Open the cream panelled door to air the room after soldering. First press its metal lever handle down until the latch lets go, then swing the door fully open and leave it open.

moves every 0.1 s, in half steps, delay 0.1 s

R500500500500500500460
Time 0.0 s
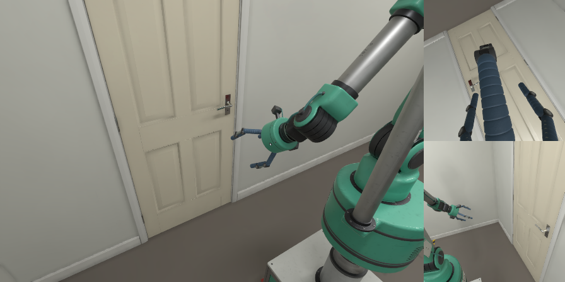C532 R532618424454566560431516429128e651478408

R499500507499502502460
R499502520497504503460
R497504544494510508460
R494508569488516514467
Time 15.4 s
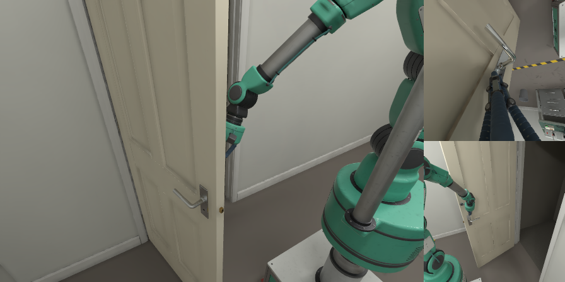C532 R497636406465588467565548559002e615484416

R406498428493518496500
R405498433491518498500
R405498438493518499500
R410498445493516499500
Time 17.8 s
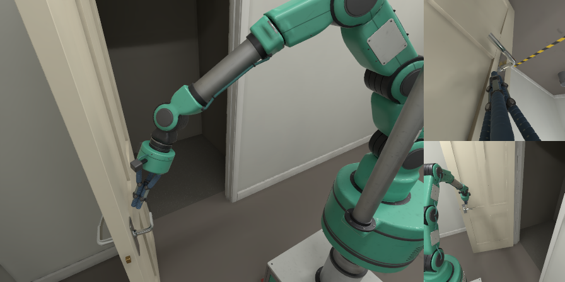C532 R440635372459586471584548525002e576501403

R581474547513502498540
R585472551515502497540
R584472550515502497540
R578476545513502498540
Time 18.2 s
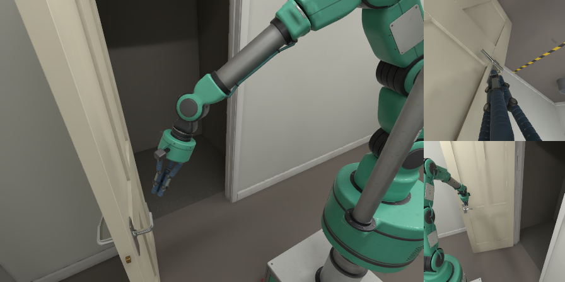C532 R457630383459589480585545528020e590492405

R560482535510502498540
R539488522508500496540
R518494510505500497540
R505496504501500498540
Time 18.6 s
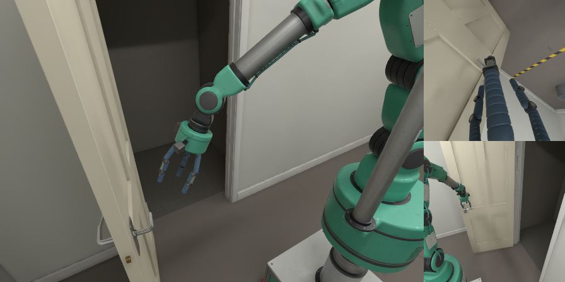C532 R468626389460590486585543530088e602486406

R502498501500500500531
R500500500
hold
hold
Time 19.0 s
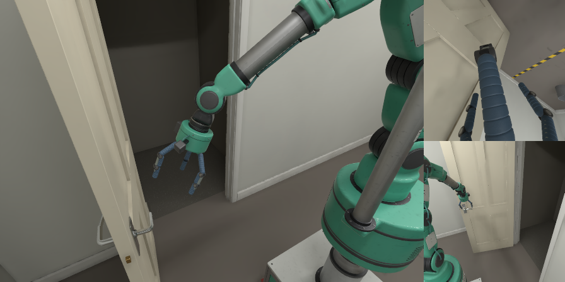C532 R469626389460590486585543530128e603486406

hold
hold
hold
hold
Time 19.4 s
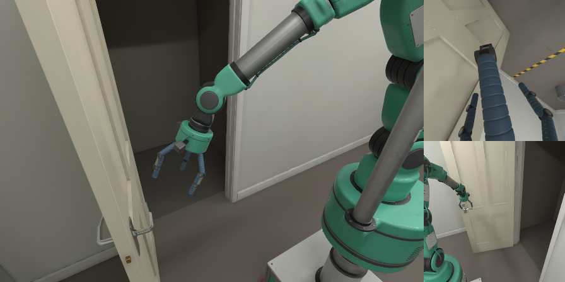C532 R469626389460590486585543530128e602486406

hold
hold
hold
hold
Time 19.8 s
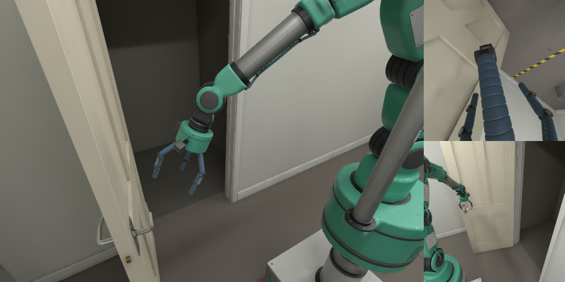C532 R469626389460590486585543530128e602486406

done
